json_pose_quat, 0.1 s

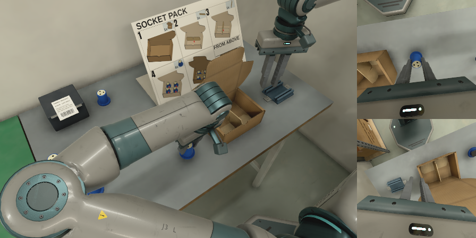R 457 -100 159, -3 1 -100, 49 87 -1, 24. L 461 199 55, 26 0 -97, -1 100 0, 33. Base. Camera 136 455 694, 52 -36 -78, -56 -83 0
{"right": {"position": [0.457, -0.100, 0.159], "rotation": [0.016, -0.255, -0.967, 0.001], "gripper": 0.024}, "left": {"position": [0.461, 0.199, 0.055], "rotation": [0.130, -0.007, 0.991, 0.001], "gripper": 0.033}, "base": [0.000, 0.000, 0.000]}

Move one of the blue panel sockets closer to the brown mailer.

{"right": {"position": [0.460, -0.058, 0.139], "rotation": [0.020, -0.148, -0.989, 0.001]}, "left": {"position": [0.460, 0.199, 0.038], "gripper": 0.057}}
